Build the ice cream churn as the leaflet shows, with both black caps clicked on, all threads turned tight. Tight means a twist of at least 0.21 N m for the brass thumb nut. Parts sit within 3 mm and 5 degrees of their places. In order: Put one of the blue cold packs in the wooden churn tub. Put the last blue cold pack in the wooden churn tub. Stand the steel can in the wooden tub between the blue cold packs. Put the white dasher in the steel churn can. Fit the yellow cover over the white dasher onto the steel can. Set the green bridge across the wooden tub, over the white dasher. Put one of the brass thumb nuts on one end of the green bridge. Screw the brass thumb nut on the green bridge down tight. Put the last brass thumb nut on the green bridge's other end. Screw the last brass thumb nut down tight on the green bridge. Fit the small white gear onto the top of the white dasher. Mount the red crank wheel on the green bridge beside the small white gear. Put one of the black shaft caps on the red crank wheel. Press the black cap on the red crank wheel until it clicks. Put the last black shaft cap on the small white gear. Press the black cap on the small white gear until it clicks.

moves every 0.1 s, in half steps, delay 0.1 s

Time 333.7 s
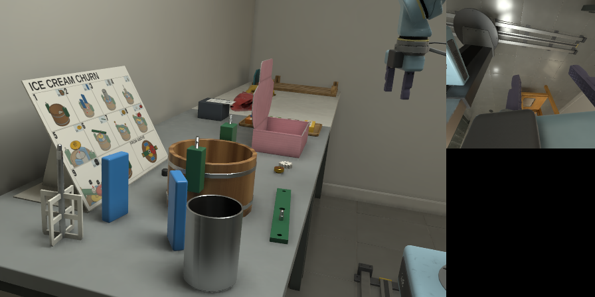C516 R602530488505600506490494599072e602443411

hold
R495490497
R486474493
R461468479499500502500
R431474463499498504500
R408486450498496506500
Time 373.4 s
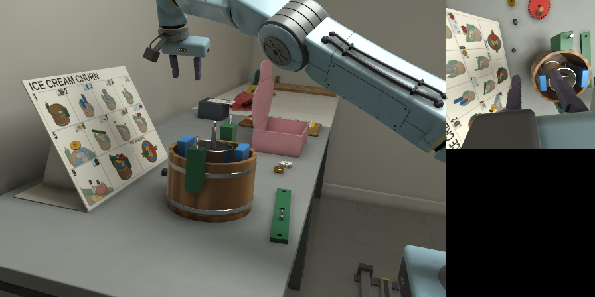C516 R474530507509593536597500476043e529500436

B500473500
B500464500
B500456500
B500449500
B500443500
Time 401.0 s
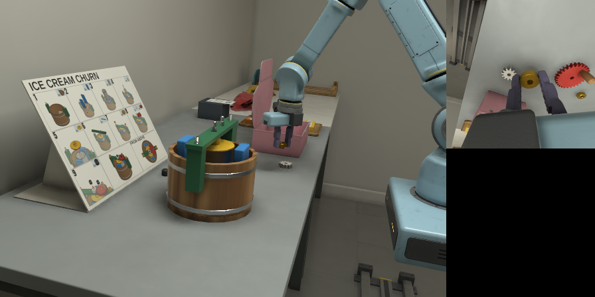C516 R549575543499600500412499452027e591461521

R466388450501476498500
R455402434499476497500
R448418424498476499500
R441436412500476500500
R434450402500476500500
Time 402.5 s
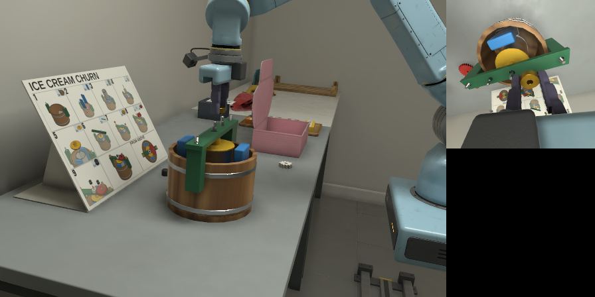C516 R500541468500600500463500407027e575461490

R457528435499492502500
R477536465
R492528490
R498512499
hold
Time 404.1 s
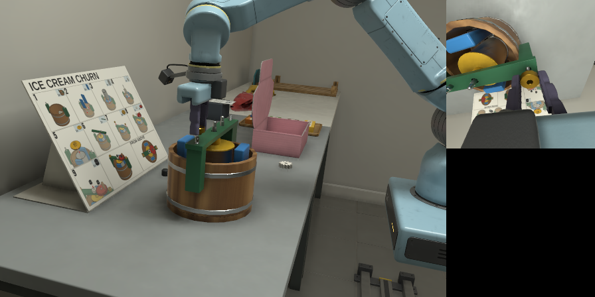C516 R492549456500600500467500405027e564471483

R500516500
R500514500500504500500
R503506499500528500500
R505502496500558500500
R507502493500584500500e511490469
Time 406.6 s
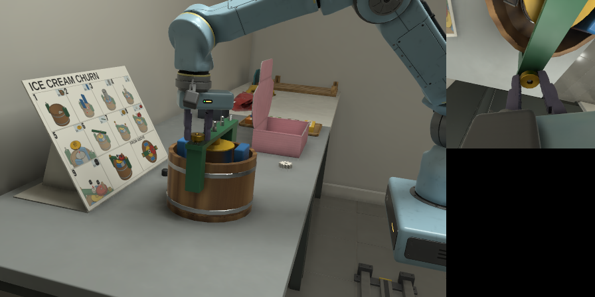C516 R487553453500600499599500515027e565478446

R507500512500614500500
R509500508500604500500
R508500506500582500500
R506500502500552500500
R503500499500524500500
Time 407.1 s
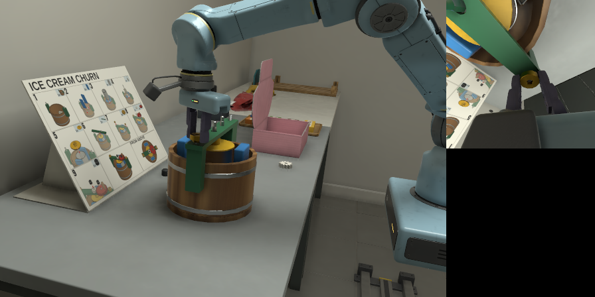C516 R488554456500600499567499426027e565483437

hold
R501500498
hold
R501500498500500500511
hold
hold
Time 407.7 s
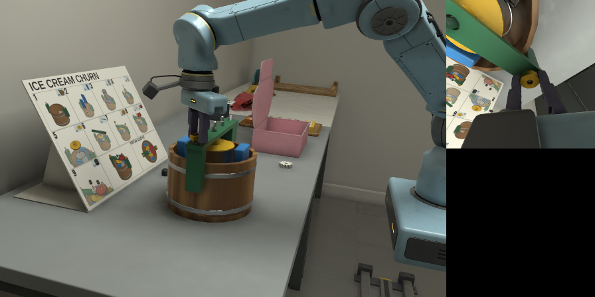C516 R489554456500600500558500419027e565484436

hold
R500500500500496500500
R498500503
R493500503500484500500
R492502502500460500500
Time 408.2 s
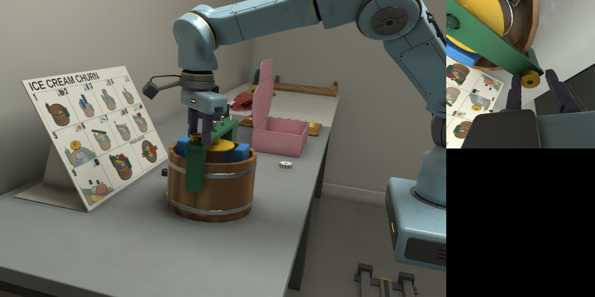C516 R488554456500600500559500419038e565484436

R491500496500434500500
R490500490500410500500
R493500486500394500500
R495500482501390498500
R500500483501388498500
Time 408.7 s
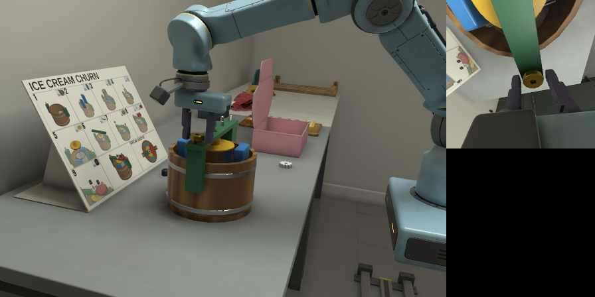C516 R486554454500600499597500475038e564481443

R501500484500388500500e502486523
R506498485500388500500
R510500482500388500500
R513500487500388500500
R516500491501390498500
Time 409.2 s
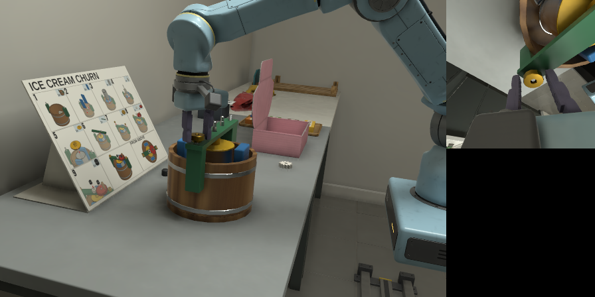C516 R487554450500600500569501573038e564477451

R516500494501390498500
R517500497500390500500
R518500502500388500500
R518500505500388500500
R514500507500390500500
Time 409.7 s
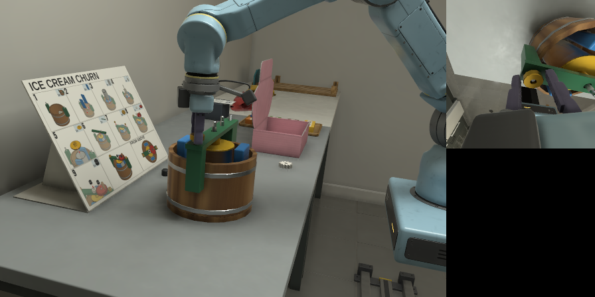C516 R492553449500600500470500596038e566472460

R514500512500390500500e503488531
R512500515500388500500
R509500516500392500500
R503500517501394498500
R499500516501394498500
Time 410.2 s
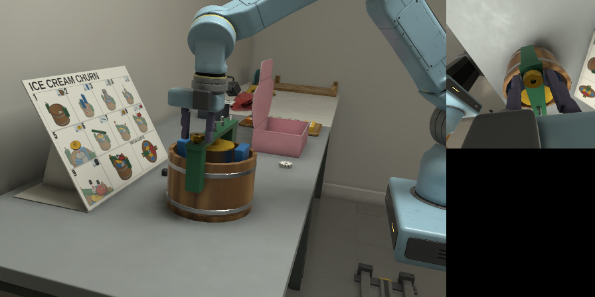C516 R495553452500600500402500522038e567468469

R495500514500402500500
R493500510498420499500
R492500504498442499500
R494500501500472500500
hold
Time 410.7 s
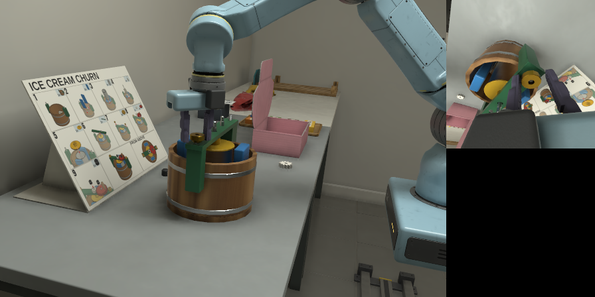C516 R494553455500600500417500444038e565470478

R500500500
hold
R500500500500500500486
hold
R498500499500502500500
R498500499500506500500
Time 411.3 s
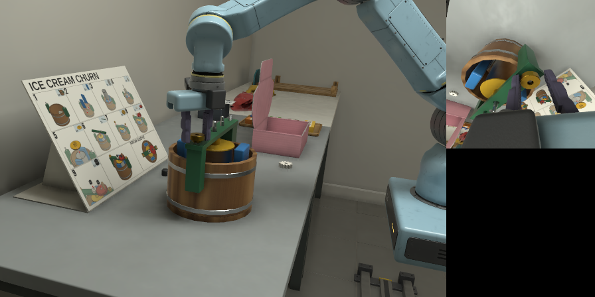C516 R494553455500600500419500441031e565470478

R499500497500514500492
R501500496500532500500
R502500494500556500500
R502500489500582500504
R501500488500600500500
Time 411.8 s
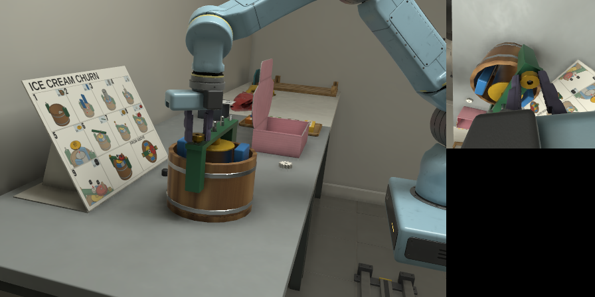C516 R494553454500600500407500463027e565470476

R499500487500608500500
R496500488500610500500e505502457
R493500488500612500500
R491500492502612501500
R490500493502612501500
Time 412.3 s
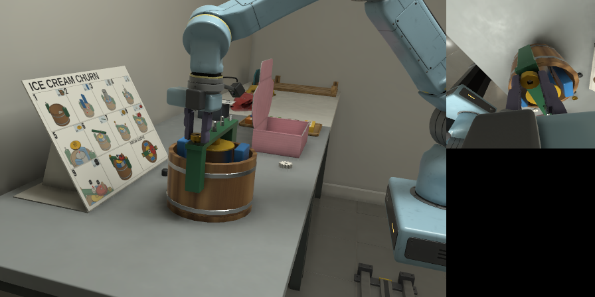C516 R493553451500600499419501559027e566470465

R489500495500612500500
R488500497500612500500
R487500501502612501500
R488500504500612500500
R489500505500612500500
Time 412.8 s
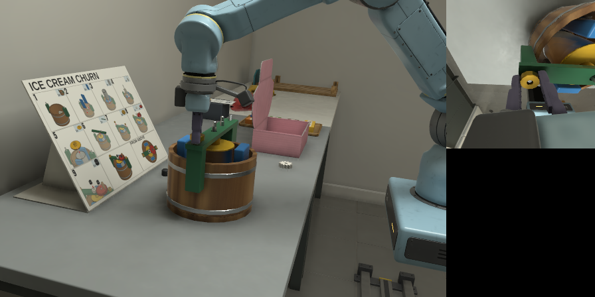C516 R490554450500600499512501599027e565473456

R490500508502612501500
R493500510500612500500e497518462
R495500511500612500500
R497500512500612500500
R499500512500612500500
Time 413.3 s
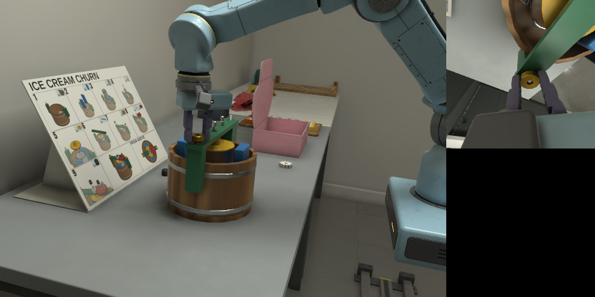C516 R487554452500600499593500538027e565478447

R504500512500612500500
R505500511500610500500
R508500510500606500500
R507500507500586500500
R505500503500560500500
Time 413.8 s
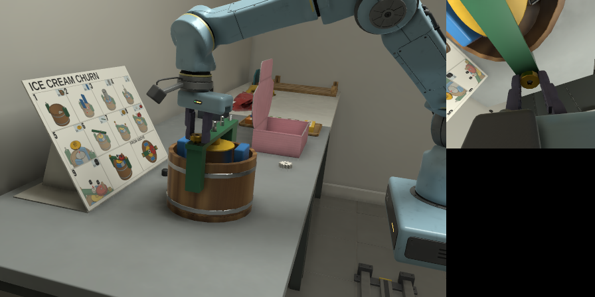C516 R488554455500600499579499439027e565482439

R502500501500532500500
hold
hold
R498500499500498500511
hold
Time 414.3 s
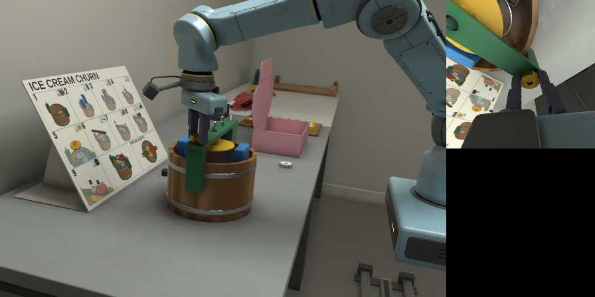C516 R489554456500600499558499419027e565484437

hold
hold
hold
R499500502500498500500
R497500505500490500500
R493500503500468500500
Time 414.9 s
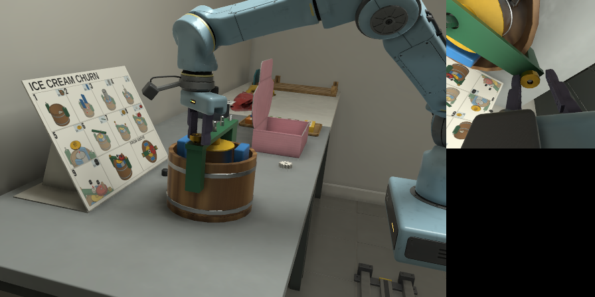C516 R488554456500600499559499419038e565484437

R491500499500444500500
R490500490500416500500
R490500486500396500500e495490525
R494500484500390500500
R497500483500388500500
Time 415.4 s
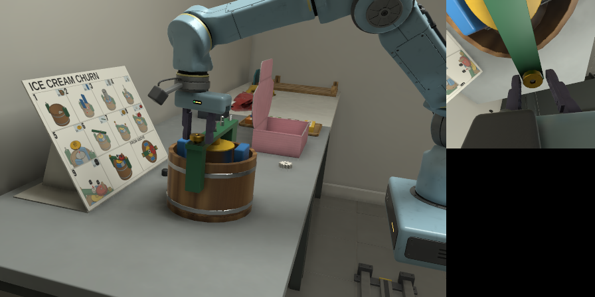C516 R486554455500600499595500469038e564482442

R501500484500388500500
R506500485500390500500
R508500484501390498500
R512498486500388500500
R515500488500388500500
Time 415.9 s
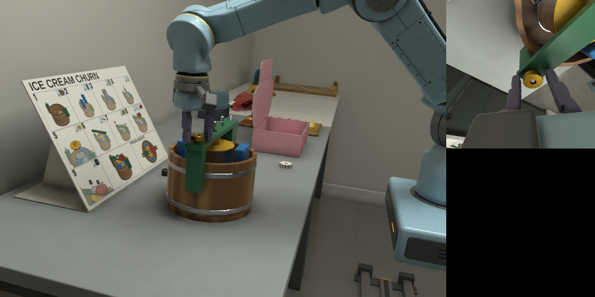C516 R487554450500600499574500568038e564477451

R517500492500388500500
R517500497500390500500
R517500500500390500500
R518500502500390500500e508484527
R515500506500390500500
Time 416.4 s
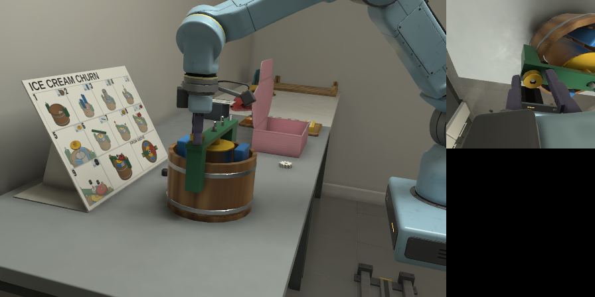C516 R491554448500600500476501597038e566472459

R515500510500390500500
R512500515500388500500
R509500516500390500500
R506500516500392500500
R500500517500396500500
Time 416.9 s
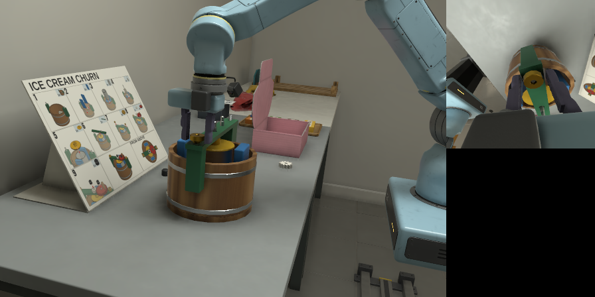C516 R495554451500600500404500527038e567469469

R496500517500398500500
R492500512500414500500
R491500506500434500500
R494500501500464500500
hold
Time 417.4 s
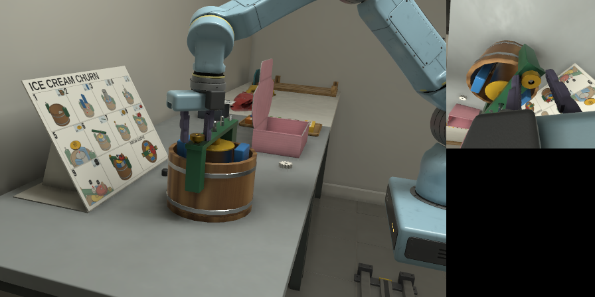C516 R494554455500600500416500445038e565470478

hold
R500500500500500500500
hold
R500500500500500500485
hold
R498500499498502499500
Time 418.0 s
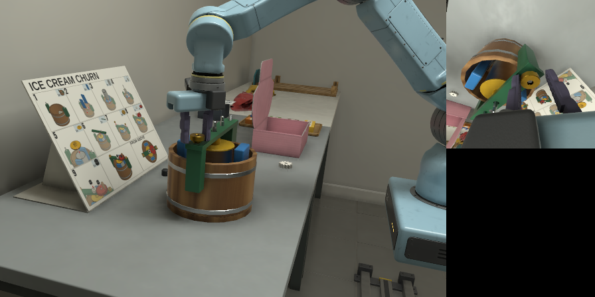C516 R493554455500600500419500441035e565470478

R498500499498504499500
R499500497500516500492
R501500496502538501500
R503500492500564500500
R502500489500588500504e507496464
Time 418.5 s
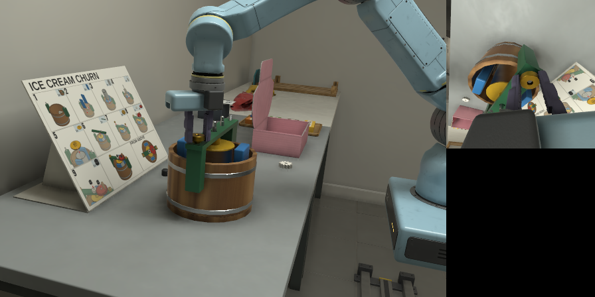C516 R494554454500600500409500459027e565470477

R501500488500600500500
R498500489500608500500
R496500488500612500500
R492500490500612500500
R491500492500612500500
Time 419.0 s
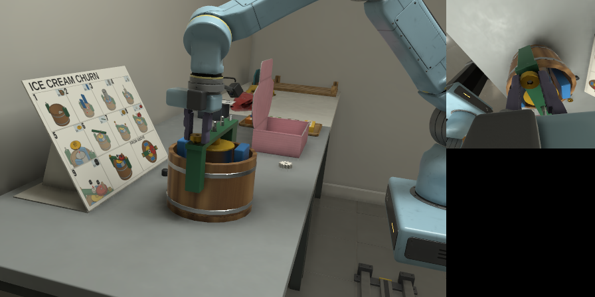C516 R493554451500600499416501554027e566470467

R490500493500612500500
R489500495500612500500
R488500499500612500500
R489500502501610498500
R489500505501610498500
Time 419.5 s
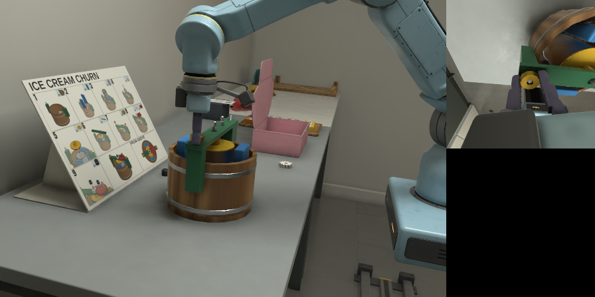C516 R490554450500600499496501600027e566472458

R489500505500612500500e497518462
R492500509500612500500
R493500510500612500500
R495500511500610500500
R499500512500610500500
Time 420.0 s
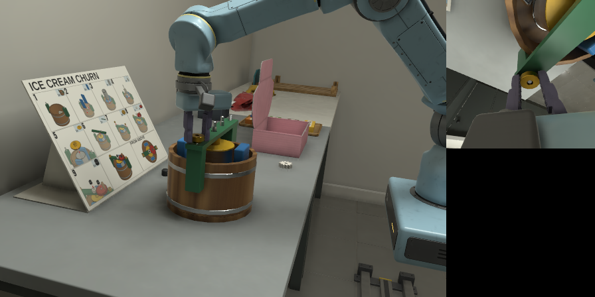C516 R487554452500600499590500543027e565477449

R501500513500610500500
R504500512500612500500
R505500511500612500500
R507500507500602500500e501522462
R507500504500582500500
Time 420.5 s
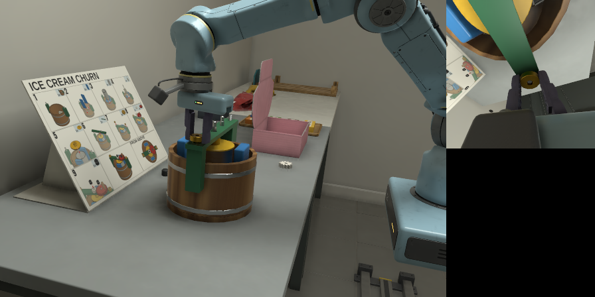C516 R488554455500600499582500443027e565481441

R505500503500554500500
R502500501500526500500
hold
hold
R498500499500498500511
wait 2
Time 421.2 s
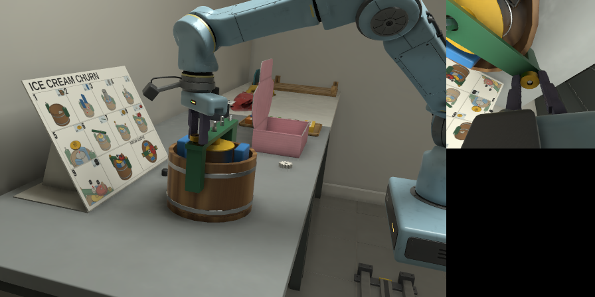C516 R489554456500600499558500419027e565484436

hold
hold
R501500498
hold
R499500502500498500500
R497500505500494500500
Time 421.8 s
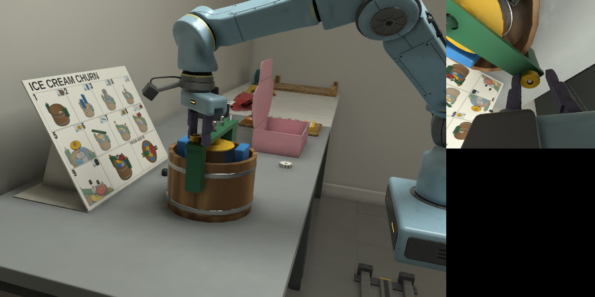C516 R488554456500600500559500419038e565484436

R493500503500474500500
R491500499500450500500
R490500493500422500500
R492500487500398500500
R494500484500386500500
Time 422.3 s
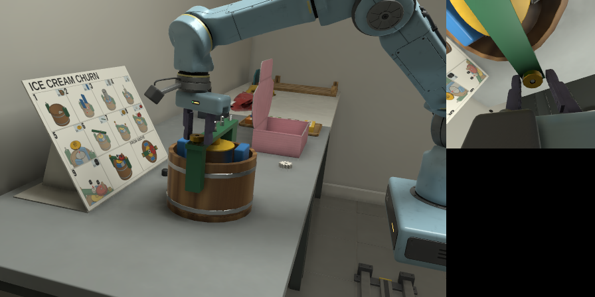C516 R486554455500600499589500455038e564483440

R495498482500386500500
R500500483501386498500
R505500482501384498500
R510500482500386500500
R512500486500386500500e507482522
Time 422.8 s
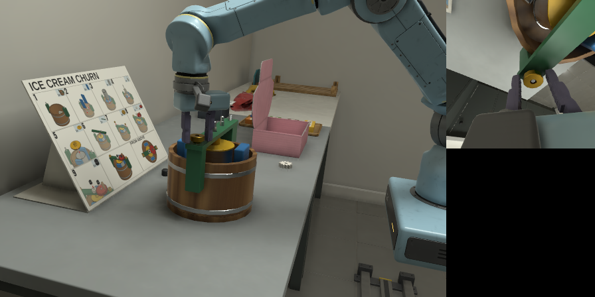C516 R487554450500600500580500559038e564478449

R514500490500386500500e507482522
R517500492500384500500
R518500498500384500500
R519500501500384500500
R518500505500384500500
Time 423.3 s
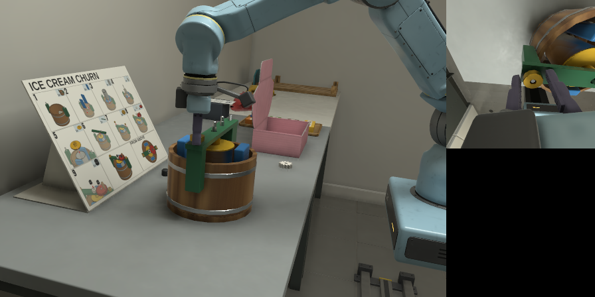C516 R490554448500600500495500600038e566473457

R517498507500386500500
R515500510501388498500
R511500512500388500500
R508500517500388500500
R504500519500390500500
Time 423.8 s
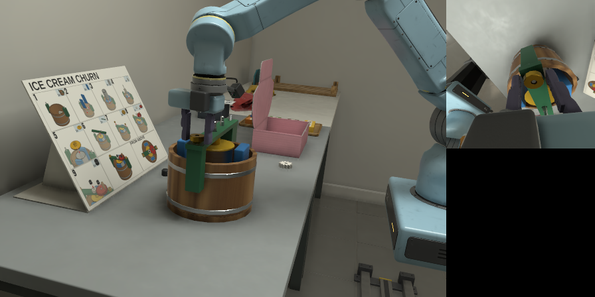C516 R495554451500600500405500532038e567469468

R500502517500392500500
R497500515500394500500e494504530
R494500515500394500500e493506529
R491500513500394500500
R488500511500402500500
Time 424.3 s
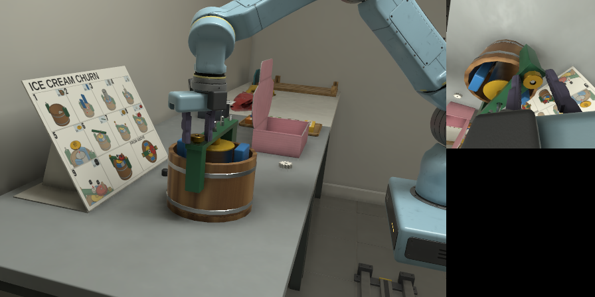C516 R494554456500600500423500436038e565469478

R488500504500420500500
R491500499501442498500
R494500498500470500500
hold
hold
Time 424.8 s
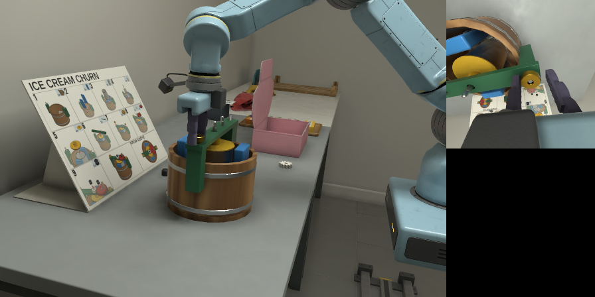C516 R492554457500600500468500405038e563472483

R501500498
R501500498498502499485
hold
R499500497500500500500
R499500497500502500500
R499500497500506500500
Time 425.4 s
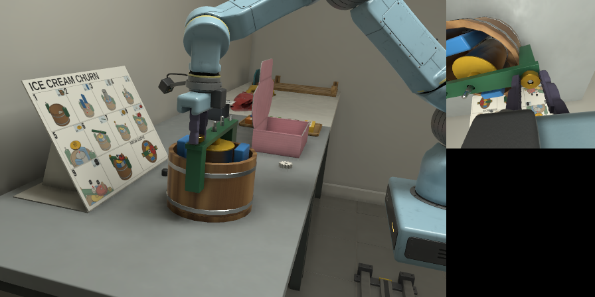C516 R492554456500600500467500405028e563472483

R502500497500524500500
R503500495500546500490
R506500492500572500500
R507500490500592500500
R506500487500602500500
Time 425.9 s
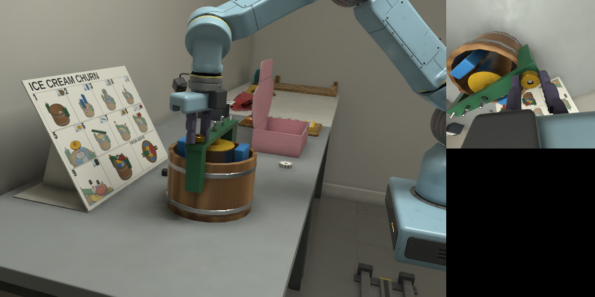C516 R493554456500600499438500422028e564471480

R505500486500606500500
R502500487500608500500
R499500487500608500500
R496500485500612500500
R495500487500612500500e503506453
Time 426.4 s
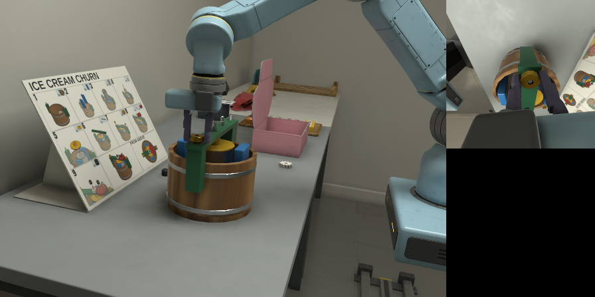C516 R494554452500600499402500520028e566469472

R491500489500610500500e501508455
R490500491500612500500
R487500494500614500500
R488500497500614500500
R486500500500616500500
